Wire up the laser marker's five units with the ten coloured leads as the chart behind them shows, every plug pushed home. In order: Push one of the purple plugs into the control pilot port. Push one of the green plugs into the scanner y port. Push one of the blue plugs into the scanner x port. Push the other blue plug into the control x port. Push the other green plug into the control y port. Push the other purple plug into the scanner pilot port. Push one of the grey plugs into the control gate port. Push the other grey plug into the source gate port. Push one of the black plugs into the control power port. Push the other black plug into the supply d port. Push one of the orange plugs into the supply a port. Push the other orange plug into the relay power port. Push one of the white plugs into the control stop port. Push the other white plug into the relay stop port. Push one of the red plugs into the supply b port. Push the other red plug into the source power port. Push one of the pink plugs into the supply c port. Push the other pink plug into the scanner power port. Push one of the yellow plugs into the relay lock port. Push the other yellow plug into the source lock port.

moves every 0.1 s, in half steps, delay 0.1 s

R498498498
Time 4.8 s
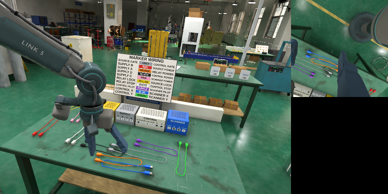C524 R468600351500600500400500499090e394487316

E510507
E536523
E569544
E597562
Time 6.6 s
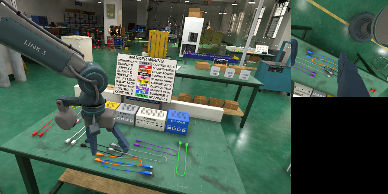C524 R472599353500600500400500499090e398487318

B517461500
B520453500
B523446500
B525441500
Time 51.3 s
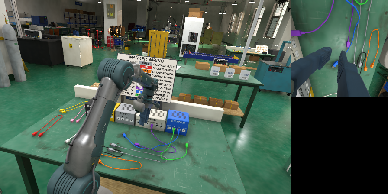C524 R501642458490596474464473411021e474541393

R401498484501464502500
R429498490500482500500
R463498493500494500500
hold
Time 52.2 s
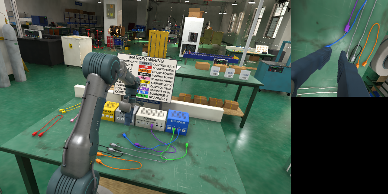C524 R485642455495596473481473406021e466537390

R496514509500530500500
R497524511500550500500
R496528512501566502500
R493532512501574502500
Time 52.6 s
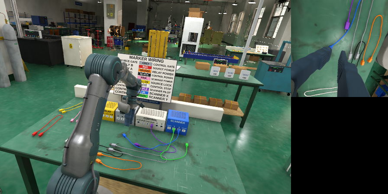C524 R485646457488596475456472414021e469539392

R494532513500572500500
R495532512500552500500
R496530510500528500500
R498518506502510501500
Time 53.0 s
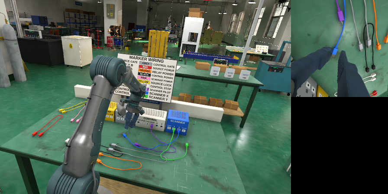C524 R484653460478596482424472441021e471542395

R499504502503502500500
hold
hold
R485516487
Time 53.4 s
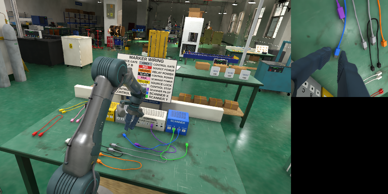C524 R484655461478596484422473443021e471542395

R473534479
R475542480
R486538488
R495532494
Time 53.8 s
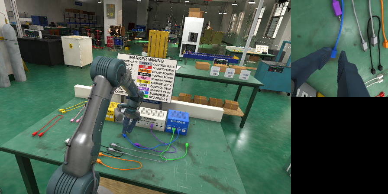C524 R480663458478596484423473443021e471542396

R498524499
R500518500
R500512500
R501506498
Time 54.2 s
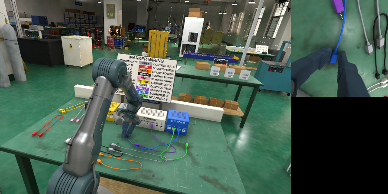C524 R480667458478596484423472443021e471544398

R501502498
R500500500
hold
R498498499
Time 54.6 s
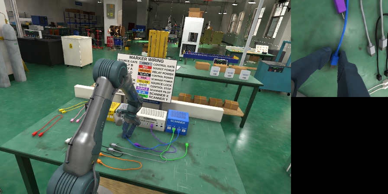C524 R480668458478596484423473443021e472544399

R499498497500500500479
hold
hold
hold
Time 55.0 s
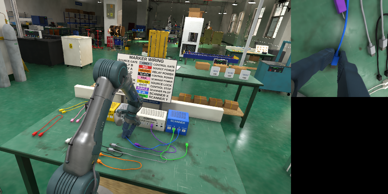C524 R480668458478596484423472443013e472544399

hold
hold
R498474499
R500446493500504500500
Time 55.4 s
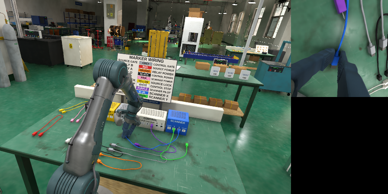C524 R480667458478596484423472443013e471544398

R504424469500516500500
R515420445499528502500
R547440442499540502500
R580468461499548502500
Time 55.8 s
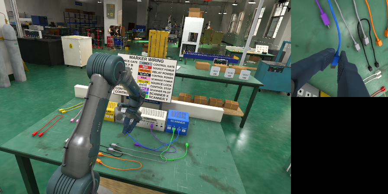C524 R485652450475596489413472458013e471535384

R602490501497552503500
R610496536497554501500
R611498555498554502500
R610500559500550500500
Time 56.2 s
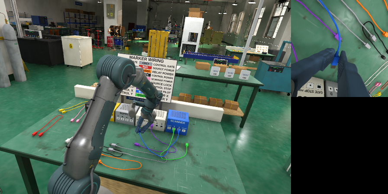C524 R507651455470595498405470495013e482540387

R605508562502544500500
R594518562502536498500
R564532553502520498500
R531538543
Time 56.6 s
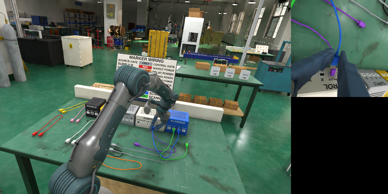C524 R527655467469595505407469519013e494551395

R510528535
R503514528
R499504515
R499500504
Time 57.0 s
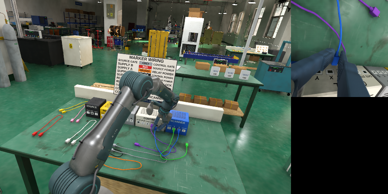C524 R528660473470595506407470519013e496555400

hold
hold
hold
R500498500500502500500
R500500502
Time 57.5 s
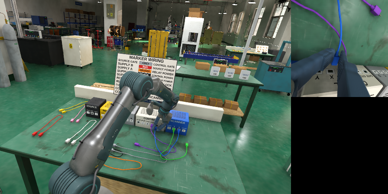C524 R529660473470595506407470519013e497556400

R501500504
R501498506
R502498508
R500498508
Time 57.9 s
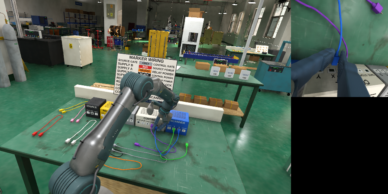C524 R529660474470595506407470520013e497557401

R500498508
R500496508
R500496508
R500496508
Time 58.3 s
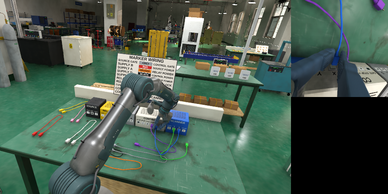C524 R530660476470595506407470520013e498558402

R500496508
R500496510
R501498512
R501498512
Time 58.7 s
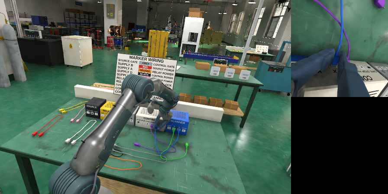C524 R530660478470595505407469520013e498560404

R502498516
R502498516
R500498508
R499498502
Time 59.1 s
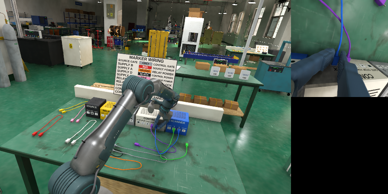C524 R530660479470595505407470520013e498561404

R498498499
R497496495
R496496493
hold
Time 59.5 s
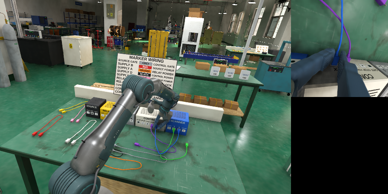C524 R530660479470595506407470520013e498560404

hold
R498496499
R499496502500500500510
R499496502500500500504
hold
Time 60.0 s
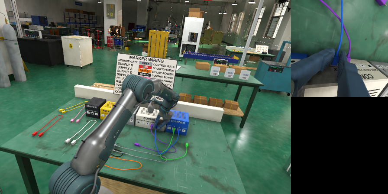C524 R530660479470595506407470520015e498560404

R497498497
R497494495
R496482493
R500468490500500500504
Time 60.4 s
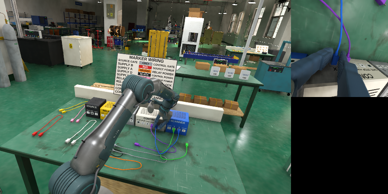C524 R530660479470595506407470520017e498559403

R505448480
R517436469
R550442451500500498500
R587462435500502498500
